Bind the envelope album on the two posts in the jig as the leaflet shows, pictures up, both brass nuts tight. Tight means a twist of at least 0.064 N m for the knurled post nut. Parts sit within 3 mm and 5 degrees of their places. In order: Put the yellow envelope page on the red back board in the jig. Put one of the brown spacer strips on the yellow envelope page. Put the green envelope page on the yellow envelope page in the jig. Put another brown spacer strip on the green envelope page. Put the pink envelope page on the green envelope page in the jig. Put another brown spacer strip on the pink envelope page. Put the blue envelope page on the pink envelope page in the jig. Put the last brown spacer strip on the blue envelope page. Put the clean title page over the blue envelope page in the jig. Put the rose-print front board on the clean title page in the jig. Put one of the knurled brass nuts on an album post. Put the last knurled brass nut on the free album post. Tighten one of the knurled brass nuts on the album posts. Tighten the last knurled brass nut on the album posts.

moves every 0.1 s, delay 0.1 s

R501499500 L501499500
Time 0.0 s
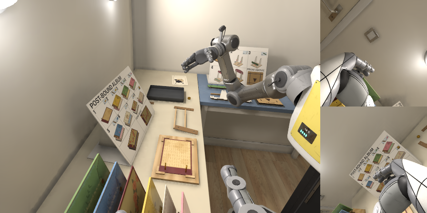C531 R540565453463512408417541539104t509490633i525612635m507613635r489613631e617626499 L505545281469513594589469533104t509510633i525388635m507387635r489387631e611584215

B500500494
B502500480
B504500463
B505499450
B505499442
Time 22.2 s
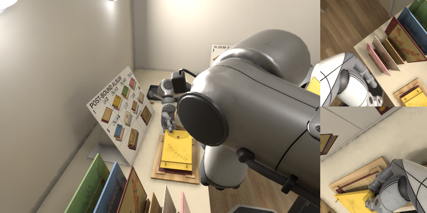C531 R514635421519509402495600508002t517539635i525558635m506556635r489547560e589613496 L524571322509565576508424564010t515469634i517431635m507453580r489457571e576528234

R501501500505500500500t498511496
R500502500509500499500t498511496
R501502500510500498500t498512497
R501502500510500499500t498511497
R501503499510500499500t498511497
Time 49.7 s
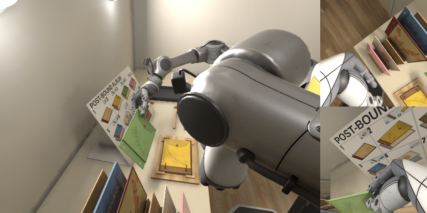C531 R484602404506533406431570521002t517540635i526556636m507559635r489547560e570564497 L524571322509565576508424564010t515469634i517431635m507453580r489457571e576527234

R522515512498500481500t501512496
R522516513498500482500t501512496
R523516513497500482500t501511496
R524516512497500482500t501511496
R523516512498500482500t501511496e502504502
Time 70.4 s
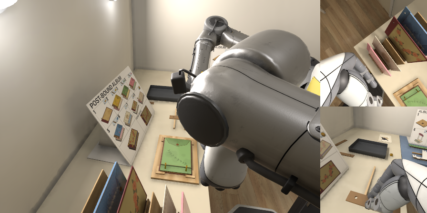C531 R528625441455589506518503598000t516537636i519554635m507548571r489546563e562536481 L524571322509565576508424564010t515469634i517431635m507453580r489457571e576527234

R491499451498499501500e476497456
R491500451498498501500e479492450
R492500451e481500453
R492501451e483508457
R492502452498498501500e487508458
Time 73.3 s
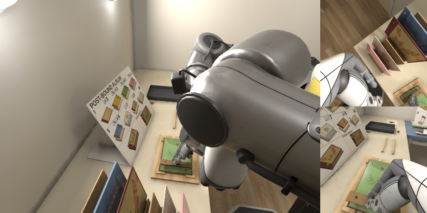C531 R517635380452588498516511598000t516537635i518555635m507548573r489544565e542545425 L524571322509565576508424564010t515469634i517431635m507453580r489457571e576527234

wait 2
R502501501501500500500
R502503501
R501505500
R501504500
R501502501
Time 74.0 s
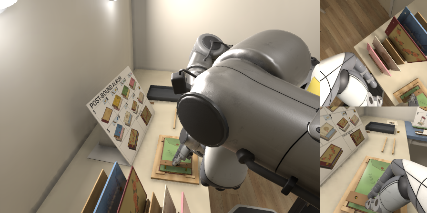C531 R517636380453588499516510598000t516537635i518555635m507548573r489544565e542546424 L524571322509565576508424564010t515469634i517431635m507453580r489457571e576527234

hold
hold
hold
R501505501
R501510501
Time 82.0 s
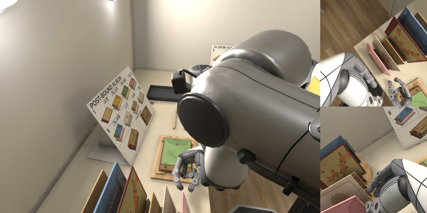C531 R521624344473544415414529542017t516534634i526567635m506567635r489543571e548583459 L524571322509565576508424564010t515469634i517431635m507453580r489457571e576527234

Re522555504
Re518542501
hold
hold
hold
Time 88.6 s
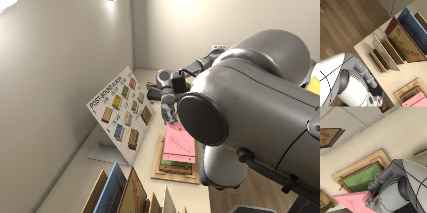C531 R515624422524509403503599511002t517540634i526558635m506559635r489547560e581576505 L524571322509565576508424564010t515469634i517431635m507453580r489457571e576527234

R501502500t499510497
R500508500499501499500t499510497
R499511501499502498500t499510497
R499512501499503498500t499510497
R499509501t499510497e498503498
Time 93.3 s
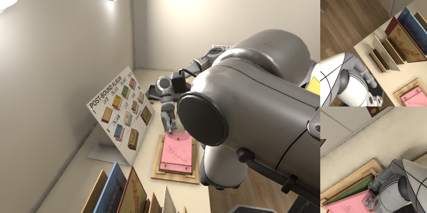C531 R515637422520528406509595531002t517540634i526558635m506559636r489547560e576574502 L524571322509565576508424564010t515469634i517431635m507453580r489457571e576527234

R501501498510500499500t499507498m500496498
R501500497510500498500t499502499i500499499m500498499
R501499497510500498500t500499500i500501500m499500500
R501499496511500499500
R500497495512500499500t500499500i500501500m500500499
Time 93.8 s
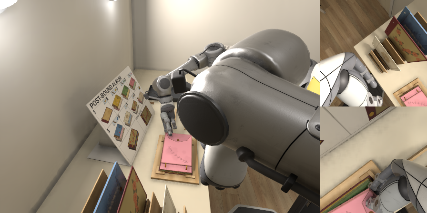C531 R515639422522545413512587548004t517540634i526559635m507561636r489547560e572568498 L524571322509565576508424564010t515469634i517431635m507453580r489457571e576527234

R500497495512500498500t500499500i500501500m500500499
R500497496511500498500t500497500i500503500m500502499
R501497499509499499500t499493500i500508500m500507499r500499503
R501498503507499499500t498490500i500509500m500509499r500499506e493489492
R502499507504500499500t499494500m500506500r500499506
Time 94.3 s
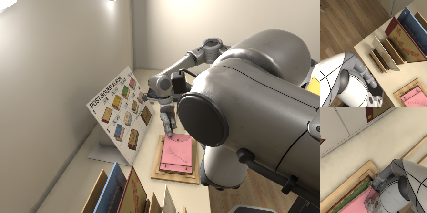C531 R514639420523561424513575564012t516536634i526563635m506565635r489546561e566561492 L524571322509565576508424564010t515469634i517431635m507453580r489457571e576527234

R503501510502500500500t500499500m500501500r500499506
R503502512r500498505
R503499513r500498504
R502485513
R502471514
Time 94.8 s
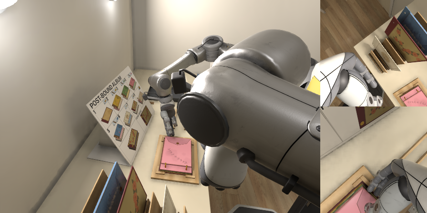C531 R515639426523564426514573567023t515531634i526569636m506570635r489544570e567559493 L524571322509565576508424564010t515469634i517431635m507453580r489457571e576527234

R502461517
R502459519
R501466517
R501477512
R500488506
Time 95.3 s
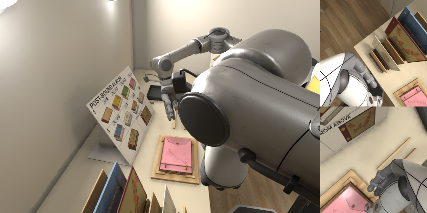C531 R515622434523564427514573567022t515531634i526569636m506570635r489543571e573549498 L524571322509565576508424564010t515469634i517431635m507453580r489457571e576527234

hold
hold
hold
hold
Rt499496501i499507501m500496498
Rt497484503i497520503m499483485
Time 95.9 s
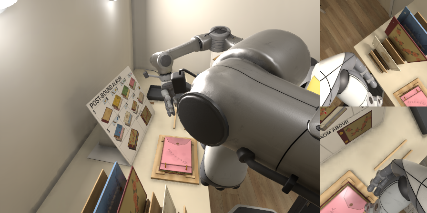C531 R515618436524564427514573567023t515531634i526570636m506570635r489543571e574548499 L524571322509565576508424564010t515469634i517431635m507453580r489457571e576527234

Rt495470501i496532501m499476464
Rt494465498i493533498m500482457
Rt496474496i494523496m501496466
Ri495511497m501500483
hold
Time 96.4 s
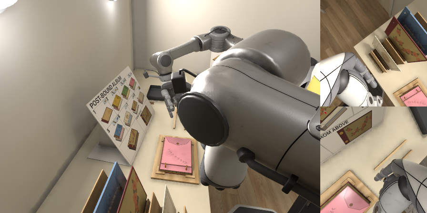C531 R515618436524564427514573567067t509494634i519609636m506546589r489543571e574548499 L524571322509565576508424564010t515469634i517431635m507453580r489457571e576527234

Rm500500496
R501499502t500504501i499498501
R501498510502501502500t501508501i499495501
R501496521506502505500t502510501i500492501m500500499
R501494534509503509500t502511500i500491500e516485509
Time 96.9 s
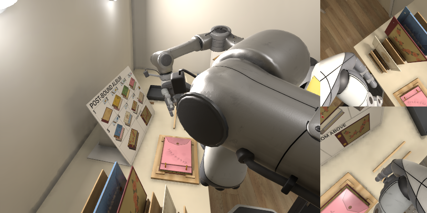C531 R515618438522565427513572568068t509494634i516609635m506547581r489543571e575548499 L524571322509565576508424564010t515469634i517431635m507453580r489457571e576527234

R501493543512504511500t501510500i500490500
R501493547513505511500t502510500i500490500
R500494547513505511500t502510500i500490500
R500495546513505511500t502510500i500489500
R499496547514505512500t502510500i500489500
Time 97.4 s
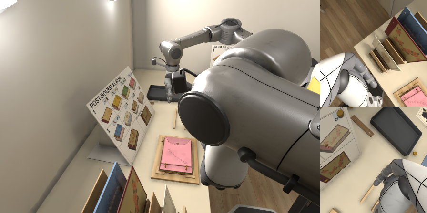C531 R514616464501582443506557582041t512512634i516592635m506547580r489543571e587540506 L524571322509565576508424564010t515469634i517431635m507453580r489457571e576527234

R500498547514505512500t502509500i500489500
R500500547514505512500t501508500i500489500e520493508
R500502546514505512500t501507500i500489500
R500504546514505511500t501507500
R500506546513505511500t501508500i500495500
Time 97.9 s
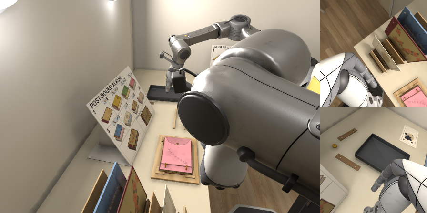C531 R512616491477591466503535593020t514525634i516575636m506547580r489543571e600536512 L524571322509565576508424564010t515469634i517431635m507453580r489457571e576527234

R500507546513505512500t500500499i500497500
R500509546514505512500t500504499i501492498m500500498r500500499
R500511545514505512500t500501500i500498500m500501500r500500501
R499511545514505512500m500500501
R496512542513505512500t499498500i499502500m500500501r500500501e497507501
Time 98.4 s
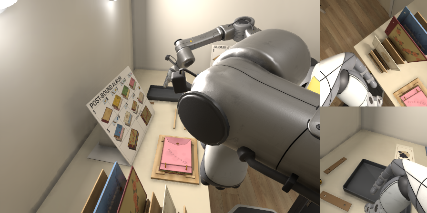C531 R510621517455589491506513599012t515530634i517569635m507547579r489543571e608539516 L524571322509565576508424564010t515469634i517431635m507453580r489457571e576527234

R482514528511504510500t500504499i500495498m500500499r500500499e479509495
R466515510508503506500t500501500i499500500m500501500r500500499
R456515496504502503500i500500501m500500501
R453514485t500504499i501497499m500500499r500500499
R457514478t501509498i502490497m500500496r500500497
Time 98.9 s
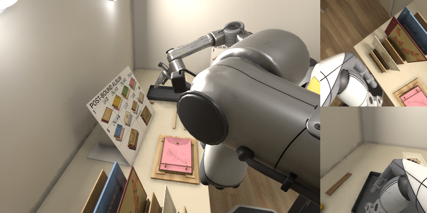C531 R494629526445583505511501599011t515531634i517569635m507547580r489543571e596544512 L524571322509565576508424564010t515469634i517431635m507453580r489457571e576527234

R463513473t500500501i499502500m500500501r500500501
R477510473m500500502
R490507477
R498503487
Rt500499500
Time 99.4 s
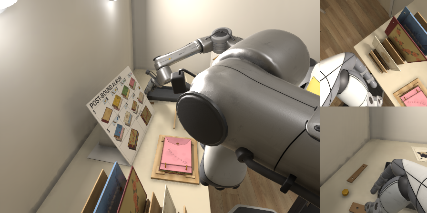C531 R480635514445583506511501599010t516532634i516569635m507547580r489543571e579551503 L524571322509565576508424564010t515469634i517431635m507453580r489457571e576527234

R501500500
hold
R501501500
R501508500
R501516500
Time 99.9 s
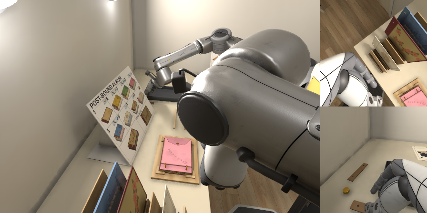C531 R480636514445583506511501599011t515532634i516569635m507547580r489543572e579552503 L524571322509565576508424564010t515469634i517431635m507453580r489457571e576527234

R501521501501499500500
R501523501
R501518501
R502511500
R501507499
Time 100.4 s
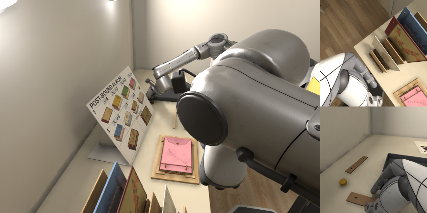C531 R480647515445583506510500599011t515532634i516569635m507547580r489543572e576558502 L524571322509565576508424564010t515469634i517431635m507453580r489457571e576527234

R501506499
R501505500
hold
hold
hold
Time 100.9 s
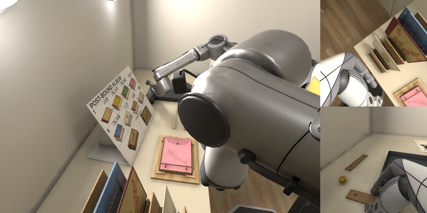C531 R480648514445583506510499599011t515532634i516569635m507547580r489543572e575559501 L524571322509565576508424564010t515469634i517431635m507453580r489457571e576527234

hold
R501501501t500502500i500499500
Rt501505500i501496500
hold
Rt501506500i500496500
R501500501500500500500t501505500i500496500
Rt501505500
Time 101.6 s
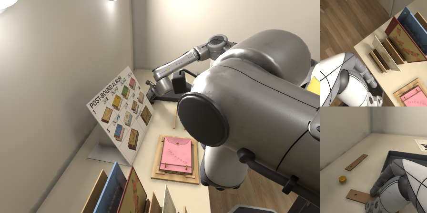C531 R480648514445583505510500600005t516535635i517566635m507547580r489543572e575559501 L524571322509565576508424564010t515469634i517431635m507453580r489457571e576527234

Rt501506500i500496500
Rt501506499i500496500
Rt501506499i500495500
Rt501506500i500499500
Rt501505498i501496498m500500499r500500499
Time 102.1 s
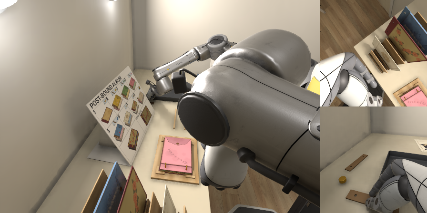C531 R480648514444583505510500600000t517541635i517562636m507547580r489543572e576559501 L524571322509565576508424564010t515469634i517431635m507453580r489457571e576527234

Rt501508497i502493497m500500496r500500497
Ri501492497
R501498500t501508497m500500497r500500497
R501494500t501508498m500500497r500500497e499495498
R501491500t501507498i501493498m500500497r500500497
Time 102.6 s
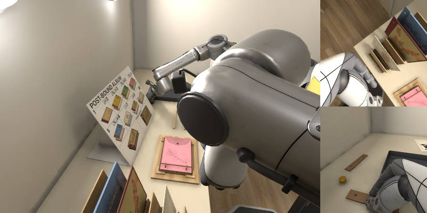C531 R480648514445583505510500599000t517541635i517562636m507547576r489543568e576559501 L524571322509565576508424564010t515469634i517431635m507453580r489457571e576527234

R501487500t501505499i501495499m500500497r500500497
R501480500m500500498r500501498
R501474499
R501476500r500501500
R501482500
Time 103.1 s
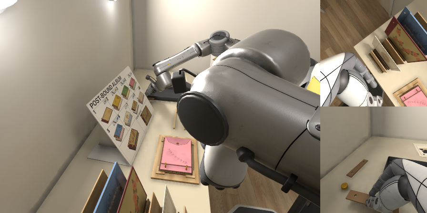C531 R480640514444583506510500600000t517541635i517562636m507548573r489544564e577554502 L524571322509565576508424564010t515469634i517431635m507453580r489457571e576527234

R501489499
hold
hold
hold
R503496510
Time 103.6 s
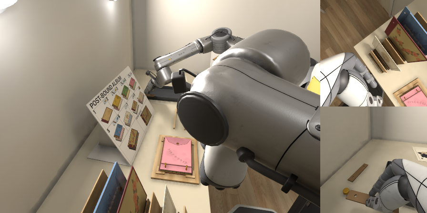C531 R480635514445583505510500600000t517541635i517562636m507548573r489544565e579551503 L524571322509565576508424564010t515469634i517431635m507453580r489457571e576527234

R509492520
R523488523500501501500
R538485523
R546484521
R548484515
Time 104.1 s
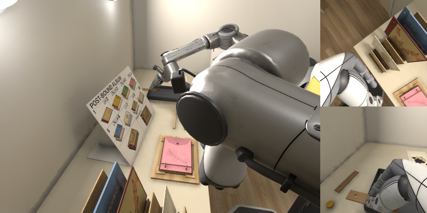C531 R489630524444583506511500599000t517541635i517562636m507548573r489544565e589547509 L524571322510565576508424564010t515469634i517431635m507453580r489457571e576527234

R544485501i501495498m500500501
R537487485t501506498i501494498m500499500e526487507
R523491466t501507498i501493498m500500499r500501499e507490500
R510494452t501508497m500500498r500501498e488495494
R503495445t501508497i501492497m500501498
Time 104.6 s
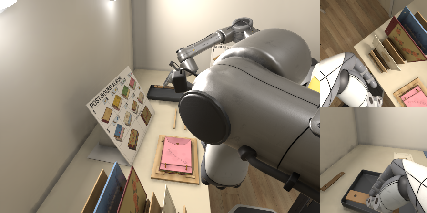C531 R510623518444582506511500599000t517541635i518562636m507547572r489545564e606540516 L524571322509565576508424564010t515469634i517431635m507453580r489457571e576527234

R502495444t501508497m500500498
R503496445t501508497m500500498r500500499
R504495445
R503495445500501500500e465497481
R503497445
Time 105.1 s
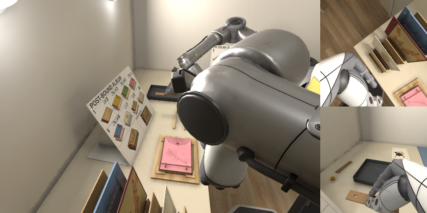C531 R512621489444582506511500599000t517541634i518562636m507548570r489545562e595539510 L524571322509565576508424564010t515469634i517431635m507453580r489457571e576527234

R503498444
R503498445
R503499445
R504500445
R504500445499500500500
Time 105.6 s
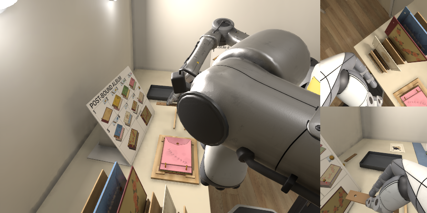C531 R514620459444582507512500599000t517541634i518562636m507548570r489545562e575540497 L524571322509565576508424564010t515469634i517431635m507453580r489457571e576527234

R504501446e463499458
R504503446e463487447
R504503446e466480438
R504503447500501500500e471487439
R504503448e476493441
